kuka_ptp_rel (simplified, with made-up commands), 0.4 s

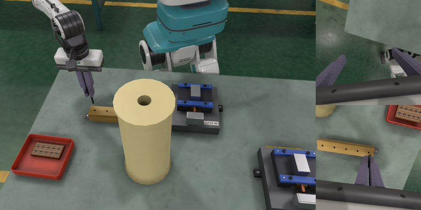R joints 88 99 -82 114 93 -97 40, 306 -490 145, -2 0 -100, -42 -91 1, 4. L joints -20 124 33 103 123 -91 29, 398 362 294, 0 0 -100, 0 -100 0, 128. Torso joints 287. Base. Camera 952 -484 790, -61 22 -76, 34 94 0

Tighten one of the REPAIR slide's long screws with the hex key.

R: PTP_REL {A1 -0.65, A2 -7.93, A3 3.96, A4 8.66, A5 2.70, A6 -1.86, A7 -24.89}
R: GRIP(0.3)
